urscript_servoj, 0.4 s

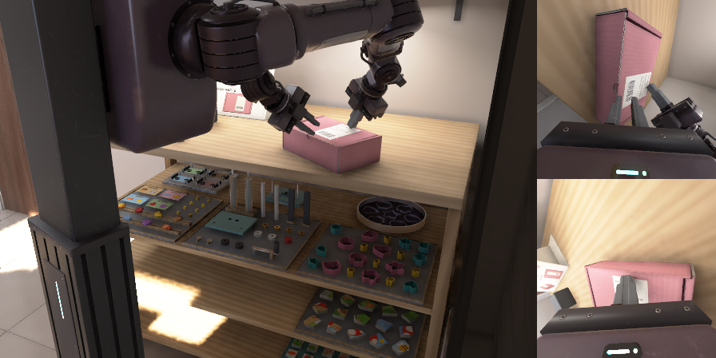R joints 99 24 -120 66 -35 29 -20, 668 -68 89, 20 50 -84, -18 -83 -54, 0. L joints 87 22 -103 110 -53 -56 62, 533 -31 102, 76 -20 -62, 62 -8 78, 16. Torso joints 734. Base. Camera -470 -795 506, 68 62 -40, 67 -74 0
servoj([1.7261, 0.4155, -2.0959, 1.1454, -0.6083, 0.5025, -0.3407]) # right
rq_move(255) # right
servoj([1.5118, 0.3910, -1.7951, 1.9222, -0.9213, -0.9697, 1.0897]) # left
rq_move(218) # left
set_torso([0.734])
set_base([0.000, 0.000, 0.0000])

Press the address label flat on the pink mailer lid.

servoj([1.7235, 0.4131, -2.0979, 1.1419, -0.6084, 0.5021, -0.3415]) # right
rq_move(254) # right
servoj([1.4975, 0.5868, -1.8190, 2.0226, -0.6608, -0.7768, 0.9952]) # left
set_base([0.000, 0.000, -0.0002])
